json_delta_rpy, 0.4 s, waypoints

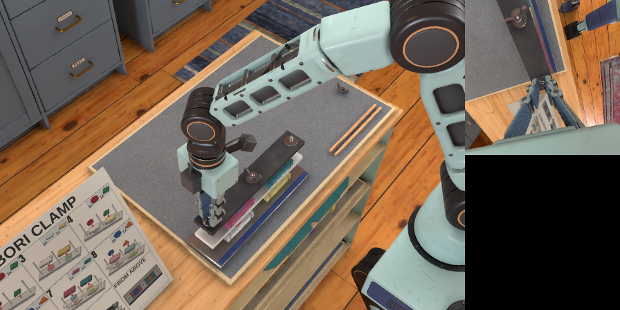R 405 244 152, -1 0 -100, -100 6 1, 15. Base. Camera -2 648 1064, 40 -47 -79, -75 -66 0

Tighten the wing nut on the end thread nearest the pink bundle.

{"arm": {"position": {"x": 1.3, "y": -1.1, "z": 0.0}, "rotation": {"roll": -0.3, "pitch": -0.5, "yaw": 0.5}, "grip": 0.22}, "base": {"forward": -0.2, "left": 0.0, "turn_left": 0.0}}
